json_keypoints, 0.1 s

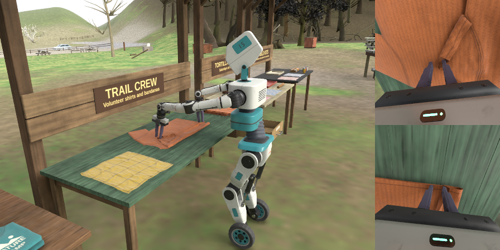R 572 -268 825, -10 0 -100, -100 2 10, 30. L 685 247 827, 20 -1 -98, -98 1 -20, 30. Base. Camera -664 2060 1654, 48 -82 -31, -86 -50 -2
{"right": {"points": [583.4, -268.6, 944.4, 596.5, -268.9, 822.6, 547.1, -267.9, 827.4]}, "left": {"points": [660.8, 247.8, 945.1, 660.0, 247.2, 822.5, 709.2, 246.6, 832.4]}, "base": [0.0, 0.0, 0.000]}

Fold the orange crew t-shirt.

{"right": {"points": [588.8, -267.9, 944.8, 605.1, -268.4, 823.3, 555.5, -267.5, 826.9]}, "left": {"points": [665.0, 247.4, 943.1, 669.2, 246.9, 820.5, 717.9, 246.3, 832.5]}, "base": [-0.1, 0.0, 0.000]}
